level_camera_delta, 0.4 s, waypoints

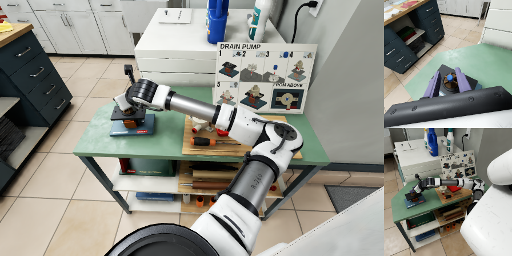R -253 435 537, -57 58 59, 72 0 69, 35. Base. Head -24 48. Camera 590, 0 74 67, 100 0 0

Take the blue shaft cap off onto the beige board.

R497526504499499500500 B500500500
